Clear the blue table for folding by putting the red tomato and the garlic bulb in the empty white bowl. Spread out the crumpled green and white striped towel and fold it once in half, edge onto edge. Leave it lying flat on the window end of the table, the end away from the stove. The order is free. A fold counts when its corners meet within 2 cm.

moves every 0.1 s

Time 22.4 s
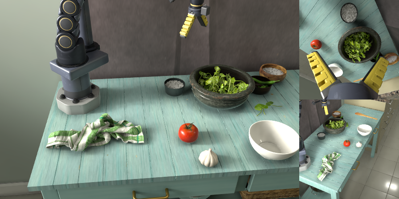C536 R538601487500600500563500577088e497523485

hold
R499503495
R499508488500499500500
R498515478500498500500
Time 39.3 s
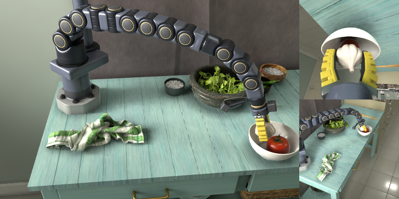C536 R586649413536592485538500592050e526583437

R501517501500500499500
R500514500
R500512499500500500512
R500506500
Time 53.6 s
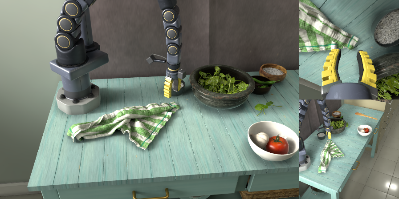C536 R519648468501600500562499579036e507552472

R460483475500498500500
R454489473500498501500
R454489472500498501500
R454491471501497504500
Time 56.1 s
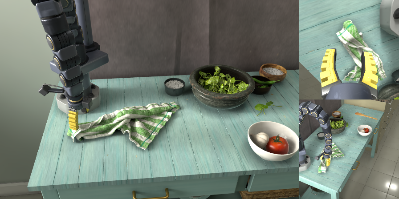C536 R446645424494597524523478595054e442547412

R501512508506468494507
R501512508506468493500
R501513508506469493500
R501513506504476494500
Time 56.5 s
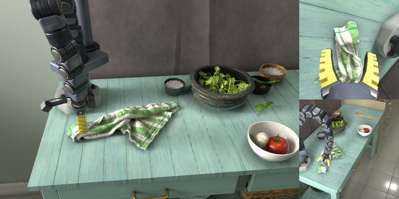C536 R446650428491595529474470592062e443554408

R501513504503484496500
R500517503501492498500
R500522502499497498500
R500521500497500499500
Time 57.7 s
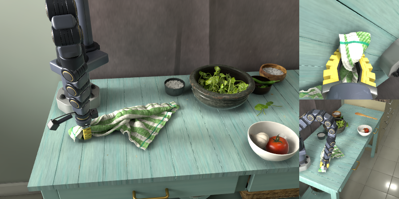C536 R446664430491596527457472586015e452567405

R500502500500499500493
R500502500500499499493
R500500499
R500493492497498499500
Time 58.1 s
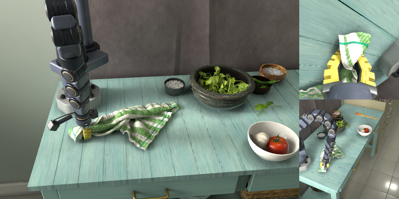C536 R446664429492596527455473585009e452567405

R501486484495497497500
R501482482494497497500
R501483484494497497500
R501490491
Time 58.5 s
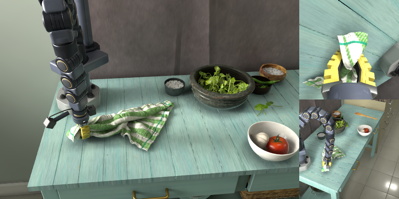C536 R447657422495598518450482585009e448558407

hold
hold
R500500499499500500500
hold
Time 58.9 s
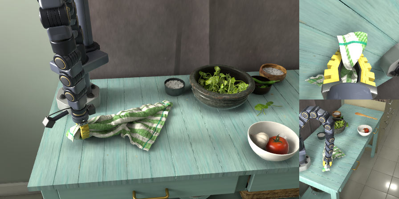C536 R447656421495598517450483585009e447557407

hold
hold
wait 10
R505499490495497498500
R510499478490494497500
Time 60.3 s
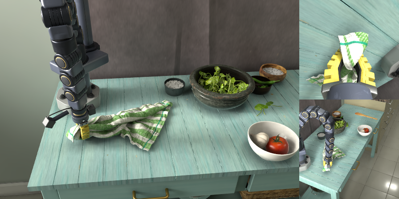C536 R447656421495599516450484585009e449557408

R513498469489492497500
R517498463491491496500
R519498460495490497500
R519499461498489499500
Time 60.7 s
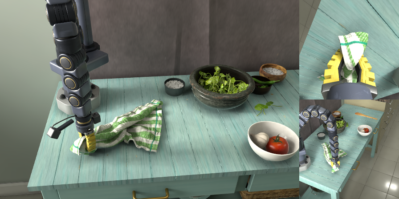C536 R454655406500600501439499579009e450556405

R520499461499489500500
R522499462500489500500e494510487
R523500464500489500500
R525501466500488500500
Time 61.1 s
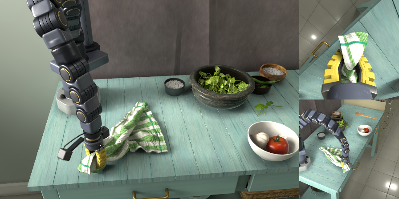C536 R463655389500600501427500568008e447560400

R526501467500488500500
R526501468500488500500
R526502468500487500500
R526501468500488500500
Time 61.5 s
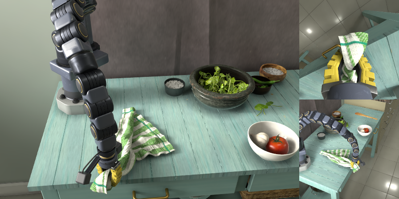C536 R475656373500600501415499552008e459567398

R523501474499490500500
R517501482499493499500
R509500491500496499500
hold
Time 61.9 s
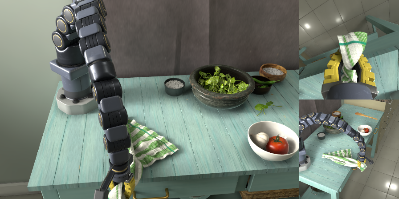C536 R482656364500600500409500542008e469571396

hold
hold
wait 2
R495504502500503495500
R490508504500506489500
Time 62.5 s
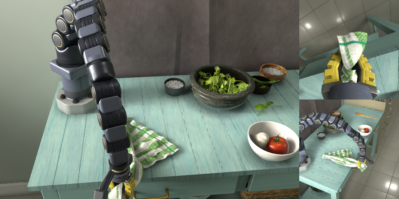C536 R481657364503600500410503543008e467571396

R485511506501510483500
R481513506501513478500e446508494
R479514508502513476500e443513494
R480514507503512477500e449518499
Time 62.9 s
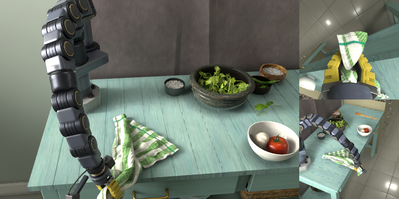C536 R473662368533595499424527559008e446575394

R485510504503510483500e464517500
R489506503502506489539e477511500
R495503501501503494500e488505499
R499501500e496501498
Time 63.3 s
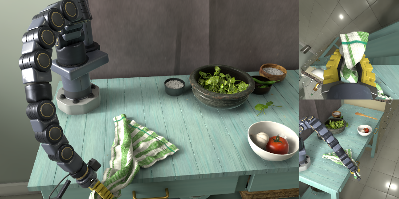C536 R468666369549587497437538567027e435580394

Re499499497
R500499500501501500500
hold
R499498500
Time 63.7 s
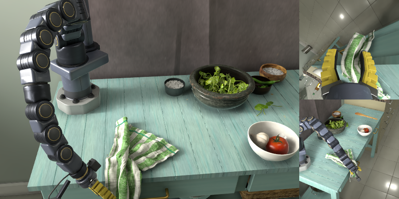C536 R468666369550587498438538568047e434579393

R495489501
R491477501
R492468502499499501500
R497467505500500504496
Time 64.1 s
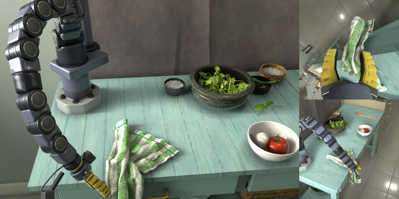C536 R465657370549587497437538568047e428571394

R513471509503503512500
R528478513505507519500e553463503
R538482516504509524496e574467511
R545483519504511526494e588474519
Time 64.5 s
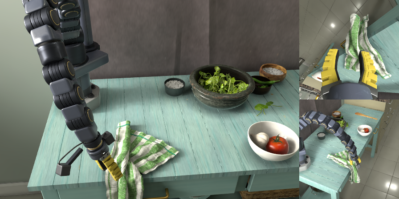C536 R476646375526597499436518574042e448555397

R547486523503512523500e583484526
R548490526501512516497
R547496530501512509500
R544501534501512503497
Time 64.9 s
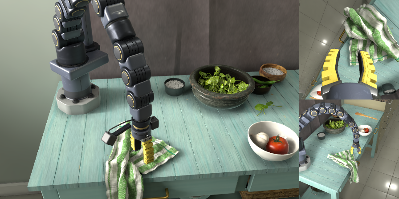C536 R497642386500600500447500585039e480550409

R535504531501510501500
R524504522500507500500
R514502513500505500500
hold
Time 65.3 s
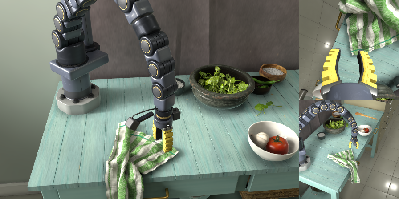C536 R509643396499600500456500590038e490551417

hold
hold
hold
hold
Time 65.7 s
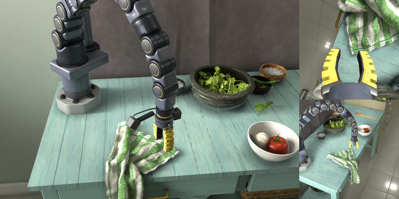C536 R509643397499600500458499591038e490551417

hold
hold
hold
hold
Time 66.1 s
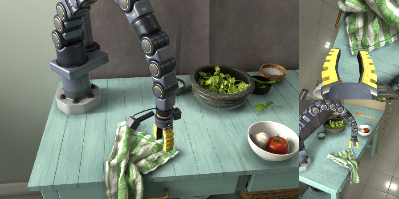C536 R509643397499600500458499591038e490551417

hold
hold
hold
hold
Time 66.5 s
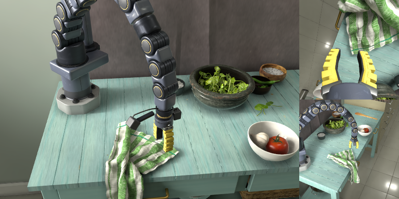C536 R509643397499600500458499591038e490551417

hold
hold
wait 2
R502503503500506499500
R505506507500514499500
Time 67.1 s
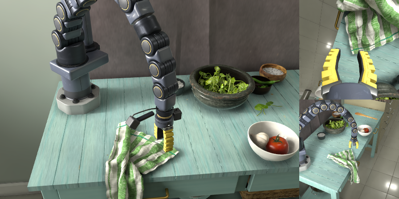C536 R510644398500600500464500593038e490552417

R508509511500523500500
R510512514500531500497
R511515516499536500500
R511515516499538500500
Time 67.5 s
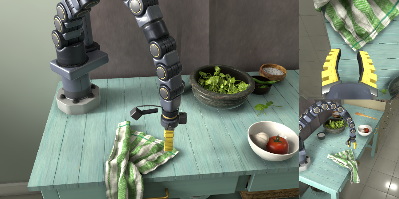C536 R514649404499600500511500599037e496556421

R511514516500538499500
R511514515500538499500
R510517513500534499500
R508520510500529499500
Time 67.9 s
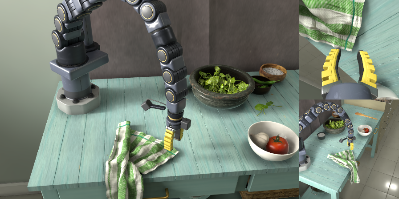C536 R518657410500600500560500580037e502561427

R504520506500521500500
R501519502500513500500
R500516500
R499514500500501500463
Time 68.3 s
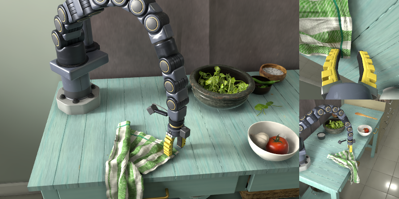C536 R519664411500600500573500569037e504569427

R499509500
hold
R500503500500499500500
R500502500500498500500
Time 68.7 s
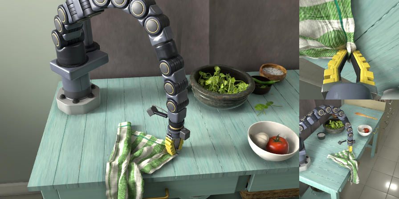C536 R519665411500600499572500569001e504570426

hold
hold
R499502501501499500500
R499502501501498500500
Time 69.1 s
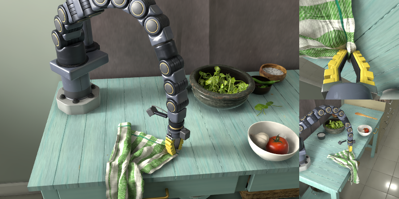C536 R519665411501600500571500570000e504570426

hold
hold
R499502500500499500500
hold
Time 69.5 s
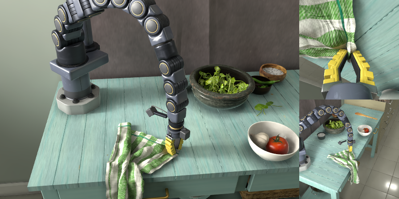C536 R519665411501600500570500571000e504570426

hold
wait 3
R506495503500502501500
R513489505500503501500
R519488506500503501500
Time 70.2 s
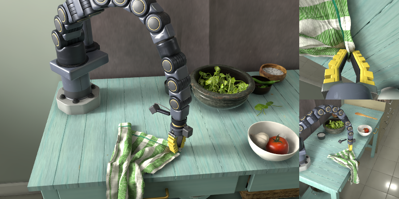C536 R522663412500600500572500569000e505568428

R524490507500503501500
R530494508500503500500
R533497509
R534498511500502500500
